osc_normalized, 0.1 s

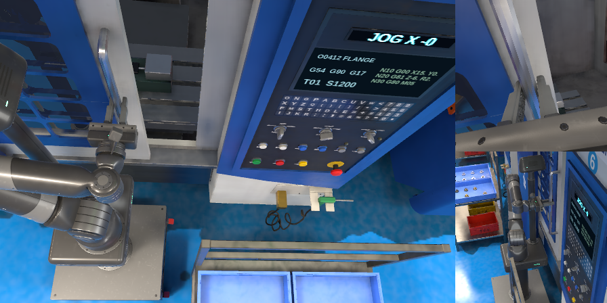R 168 229 1349, 1 100 1, 100 -1 -1, 20. Camera 352 -250 2181, 11 39 -91, 99 0 12

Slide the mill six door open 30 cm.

[-0.100, 0.002, 0.000, 0.000, 0.000, 0.000, 0.99]
